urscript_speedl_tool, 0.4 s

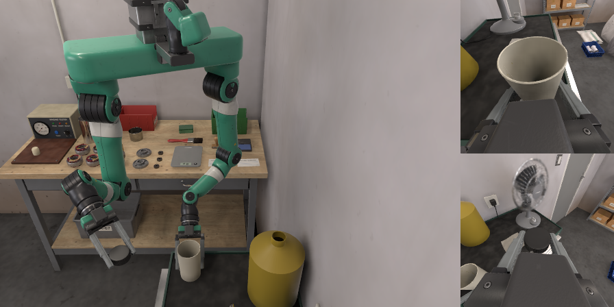R -276 676 557, 60 47 -65, -73 0 -68, 51. L -137 952 747, 5 53 -85, -100 0 -6, 74. Base. Camera 1002, 0 54 84, 100 -1 0

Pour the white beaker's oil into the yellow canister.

speedl(in_tool([0.000, 0.000, 0.000, 0.00, 0.00, 0.00]), a=5) # right
rq_move(123) # right
speedl(in_tool([-0.001, 0.002, 0.000, 0.00, 0.00, 0.00]), a=5) # left
rq_move(35) # left
set_base([0.000, 0.000, 0.000])
